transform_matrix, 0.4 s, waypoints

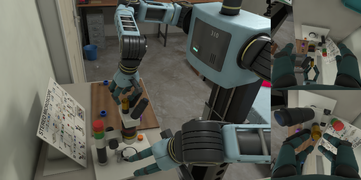R 449 -3 350, 8 -22 -97, 98 18 4, 33, tips 18 -23 131, 19 26 131, -19 13 129, -19 -14 129. L 444 275 347, 6 -54 -84, 99 11 0, 112, tips 19 66 131, 19 -66 131, -19 -66 131, -19 66 131. Base. Camera 623 567 811, -29 -75 -59, -93 36 1
right matrix: -0.163 0.983 0.079 0.449 0.959 0.177 -0.223 -0.003 -0.233 0.039 -0.972 0.350; gripper: 0.033; thumb: 0.018 -0.023 0.131; index: 0.019 0.026 0.131; middle: -0.019 0.013 0.129; ring: -0.019 -0.014 0.129
left matrix: -0.098 0.993 0.060 0.444 0.832 0.115 -0.543 0.275 -0.546 -0.003 -0.838 0.347; gripper: 0.112; thumb: 0.019 0.066 0.131; index: 0.019 -0.066 0.131; middle: -0.019 -0.066 0.131; ring: -0.019 0.066 0.131
base: 0.000 0.000 0.000

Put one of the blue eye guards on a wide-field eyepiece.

right matrix: -0.163 0.984 0.079 0.449 0.959 0.176 -0.223 -0.003 -0.234 0.039 -0.972 0.380; gripper: 0.036; thumb: 0.018 -0.026 0.131; middle: -0.019 0.025 0.131; ring: -0.019 -0.025 0.131
left matrix: -0.098 0.993 0.060 0.444 0.832 0.115 -0.543 0.274 -0.546 -0.003 -0.838 0.347
